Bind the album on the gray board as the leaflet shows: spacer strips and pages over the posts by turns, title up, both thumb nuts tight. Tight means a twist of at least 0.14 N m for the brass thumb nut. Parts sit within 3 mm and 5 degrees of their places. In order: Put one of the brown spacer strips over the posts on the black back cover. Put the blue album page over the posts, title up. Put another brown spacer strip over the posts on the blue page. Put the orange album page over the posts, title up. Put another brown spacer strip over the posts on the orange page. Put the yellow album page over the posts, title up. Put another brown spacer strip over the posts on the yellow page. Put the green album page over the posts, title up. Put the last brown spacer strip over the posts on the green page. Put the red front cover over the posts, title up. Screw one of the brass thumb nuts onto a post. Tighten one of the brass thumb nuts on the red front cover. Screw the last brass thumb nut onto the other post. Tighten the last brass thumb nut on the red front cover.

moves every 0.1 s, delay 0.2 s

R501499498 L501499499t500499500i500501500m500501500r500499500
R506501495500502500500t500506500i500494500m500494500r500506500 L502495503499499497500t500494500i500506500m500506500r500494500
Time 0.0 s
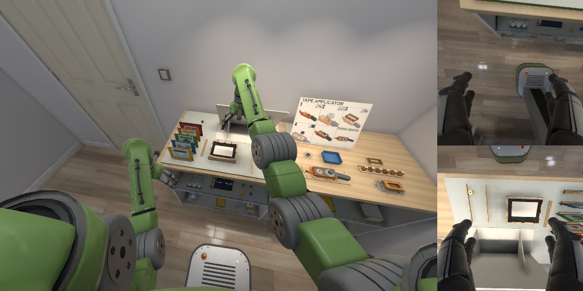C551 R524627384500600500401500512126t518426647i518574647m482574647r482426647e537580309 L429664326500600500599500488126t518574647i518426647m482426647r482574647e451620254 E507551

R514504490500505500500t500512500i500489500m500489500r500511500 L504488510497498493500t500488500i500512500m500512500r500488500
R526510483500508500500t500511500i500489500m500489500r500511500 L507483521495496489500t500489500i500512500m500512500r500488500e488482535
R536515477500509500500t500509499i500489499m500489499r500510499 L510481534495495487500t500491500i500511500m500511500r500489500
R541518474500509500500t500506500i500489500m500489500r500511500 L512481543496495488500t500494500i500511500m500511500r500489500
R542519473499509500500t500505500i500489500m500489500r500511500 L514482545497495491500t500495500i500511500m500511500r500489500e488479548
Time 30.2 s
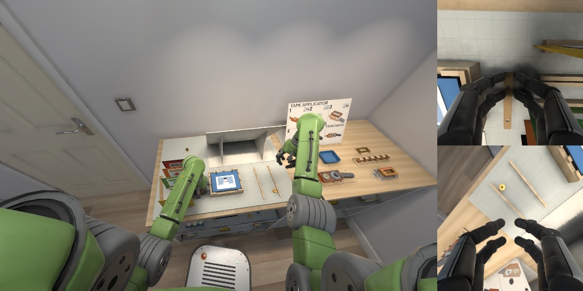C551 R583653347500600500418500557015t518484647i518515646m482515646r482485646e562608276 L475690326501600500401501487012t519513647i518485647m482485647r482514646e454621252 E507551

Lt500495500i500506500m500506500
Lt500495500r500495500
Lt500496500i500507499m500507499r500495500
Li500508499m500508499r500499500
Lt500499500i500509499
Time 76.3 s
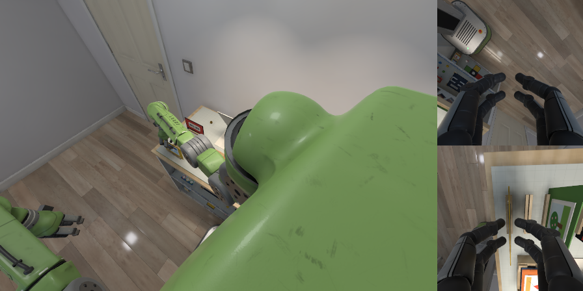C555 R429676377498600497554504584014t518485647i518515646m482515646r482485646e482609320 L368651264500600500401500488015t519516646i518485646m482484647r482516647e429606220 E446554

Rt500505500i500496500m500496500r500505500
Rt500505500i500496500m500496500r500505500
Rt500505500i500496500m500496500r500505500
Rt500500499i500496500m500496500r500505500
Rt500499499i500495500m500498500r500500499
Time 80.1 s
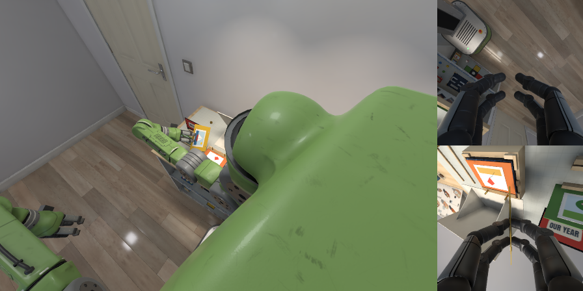C555 R466660375575555536435552555000t518495646i518507646m482507646r482495646e482620306 L368651264500600500401500488015t519516646i518485646m482484647r482516647e429606220 E446554

R521509481497481480500
R520511479497482480500
R519512477496482480500
R518514476495483479500
R516516476494484479500
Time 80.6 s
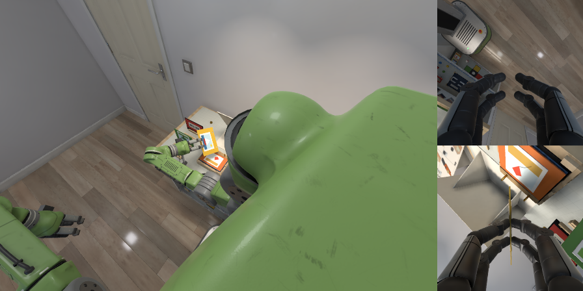C555 R477664366573532560443576529000t518495646i518507646m482507646r482495646e497632290 L368651264500600500401500488015t519516646i518485646m482484647r482516647e429606221 E446554

R515518476494485479500
R514520477493485479500
R513521478492486479500
R512520482492487480500t500521487i500472482
R511519487492489482500
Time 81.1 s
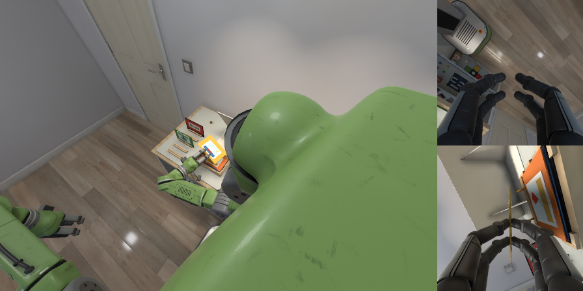C555 R484673355563514577471596505000t518495646i518507646m482507646r482495646e512637280 L367651264500600500401500488015t519516646i518485646m482484647r482516647e429606221 E446554

R508516492493491485500
R506512495495494489500
R503507497497497495500
R502502499
hold
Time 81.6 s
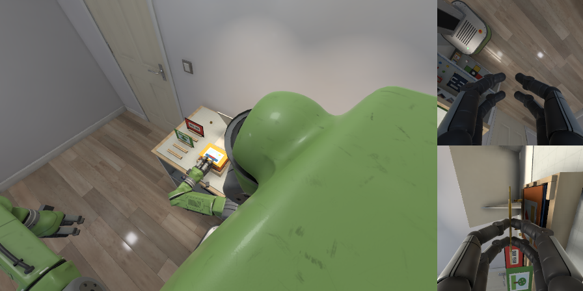C555 R487681351554509584495600492000t518495646i518507646m482507646r482495646e518638278 L367651264500600500401500488015t519516646i518485646m482484647r482516647e428606221 E446554

R501499500500500500500
hold
Re494487502
Re494487502
Re495489501
hold
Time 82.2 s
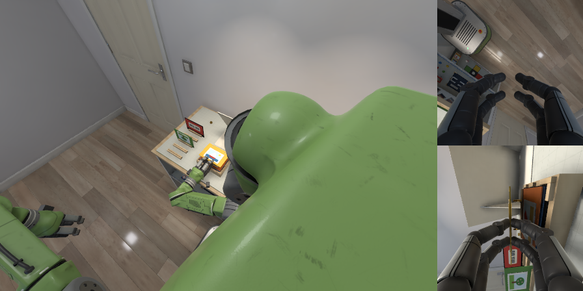C555 R487681351554509584495600492000t518495646i518507646m482507646r482495646e518637278 L367651264500600500401500488015t519516646i518485646m482484647r482516647e429606221 E446554

hold
R499501499499500500500
R498502499
R499503499499500500500
R501503499
R501503499
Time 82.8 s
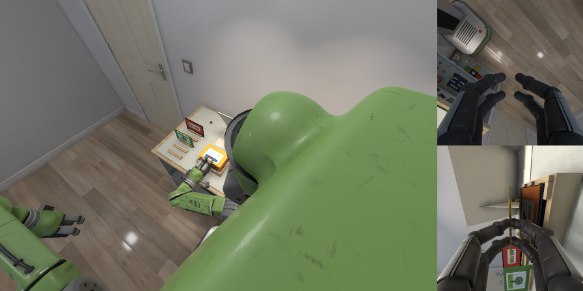C555 R486682351554511584495599491000t518495646i518507646m482507646r482495646e517637278 L367651264500600500401500488015t519516646i518485646m482484647r482516647e429606221 E446554

R501503499
R501503499
R501502500499500501500
R501500500496500503500
R501498501493500505500
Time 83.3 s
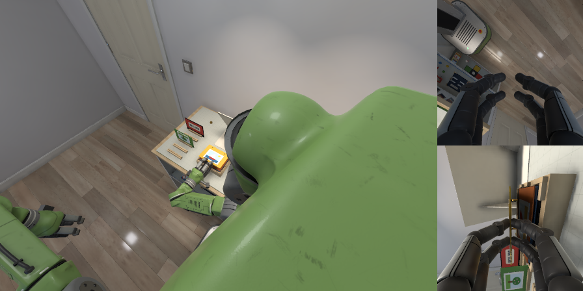C555 R486684351554511584495599490000t518495646i518507646m482507646r482495646e517638278 L367651264500600500401500488015t519516646i518485646m482484647r482516647e429606221 E446554

R502500500493500505500
R501502500495500504500
hold
hold
hold
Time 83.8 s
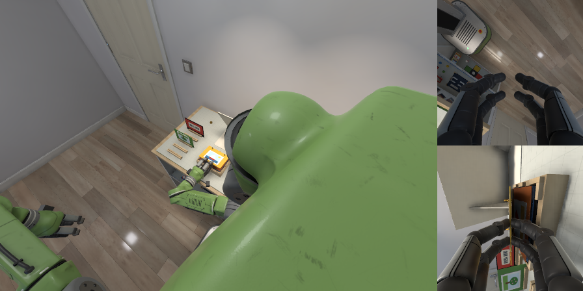C555 R486684351552523582488597481000t518495646i518507646m482507646r482495646e519636278 L367651264500600500401500488015t519516646i518485646m482484647r482516647e428606221 E446554

R501498500t500517490i500479488m500478487r500521488
R501497499t500506497i500492497m500492497r500508497
R501497499t500499500i500501500m500501500r500499500
R501497499499500500500t500498500m500501500r500499500
R500498497495500503500t500498500i500501500m500501500r500498500
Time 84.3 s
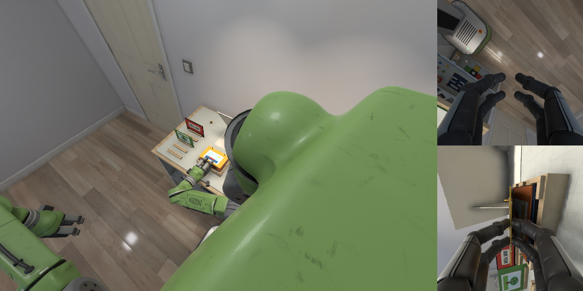C555 R486684351552523582488597481000t518494646i518508646m482508646r482494646e520636277 L367651264500600500401500488015t519516646i518485646m482484647r482516647e429606221 E446554

R498500495491500506500t500498500i500502500m500502500
R496500492488500508500t500494500i500505500m500505500r500494500
R495500490487500509500t500494500i500506500m500506500r500493500
R493498488486500510500t500495500
R492494488486502510500
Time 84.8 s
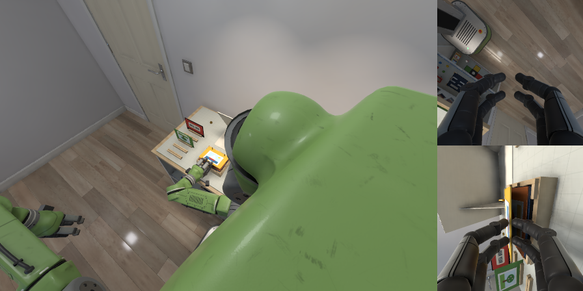C555 R485684348549542577478591465009t518488646i518513646m482513646r482488646e523634276 L367651264500600500401500488015t519516646i518485646m482484647r482516647e429606221 E446554

R495489494494512508500t500498500
R501485503504523506500
R509476516511532505500
R517466526514536505500
R523460530515533504500
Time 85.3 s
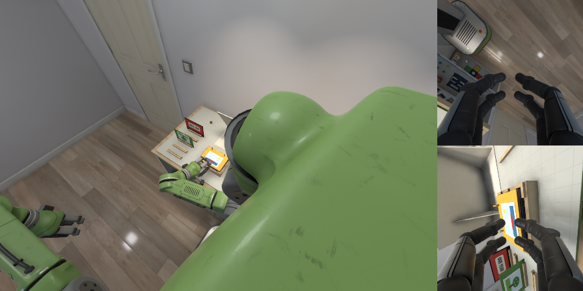C555 R484678348561552560455585471015t518484646i518515646m482515646r482485647e516631279 L367651264500600500401500488015t519516646i518485646m482484647r482516647e428606221 E446554

R526458529516528503500
R528456527516525503500
R530455525515523503500
R531455523515521503500
R531455521516519503500
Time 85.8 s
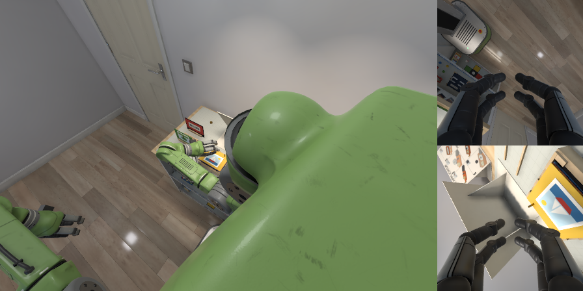C555 R498656361582545536446582520015t518484646i518515646m482515646r482485647e506626289 L368651264500600500401500488015t519516646i518485646m482484647r482516647e429606220 E446554

R532455519516518503500
R534456517516517505500
R537457516516517506500
R540460514516517507500
R543464513516516509500
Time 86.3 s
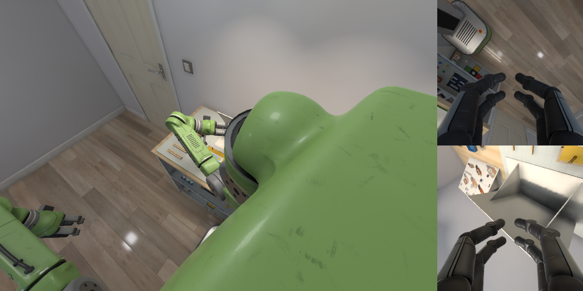C555 R516633371587546520452566558015t518484646i518515646m482515646r482485647e506619297 L368651264500600500401500488015t519516646i518485646m482484647r482516647e429606220 E446554

R546469513516516511500
R549479513516516512500
R550488513516516514500
R551499513514516515500
R551508514513516516500
